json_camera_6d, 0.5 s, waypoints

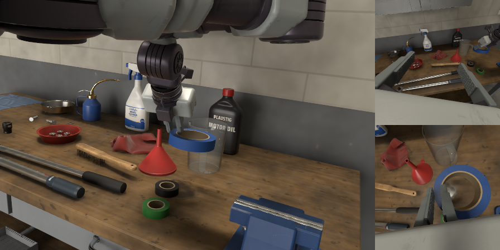R -29 15 780, 10 62 78, 96 14 -23, 16. L -454 -152 616, 54 2 84, 71 53 -47, 104. Camera 394, 7 -96 -28
{"right": {"position": [-0.029, 0.015, 0.780], "rotation": [0.253, -0.774, 0.580, 0.962, 0.140, -0.233], "gripper": 0.016}, "left": {"position": [-0.454, -0.152, 0.616], "rotation": [0.450, -0.850, -0.274, 0.708, 0.526, -0.471], "gripper": 0.104}}

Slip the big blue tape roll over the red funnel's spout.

{"right": {"position": [-0.123, -0.028, 0.913], "rotation": [0.063, -0.794, 0.605, 0.997, 0.079, 0.001], "gripper": 0.000}, "left": {"position": [-0.455, -0.152, 0.617], "rotation": [0.449, -0.850, -0.275, 0.708, 0.526, -0.472], "gripper": 0.104}}
